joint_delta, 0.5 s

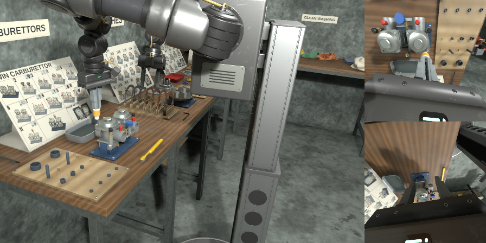R joints 93 50 -101 137 -63 -3 85, 378 -203 1048, 0 34 -94, -100 0 0, 48. L joints 104 9 -114 105 -66 8 -18, 479 78 1041, 0 0 -100, 37 93 0, 5. Torso joints 854. Base. Camera -11 989 1428, 18 -90 -40, -97 -22 6

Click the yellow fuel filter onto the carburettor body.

R501498500501500499503500 L469405525392480514629495 B500500500
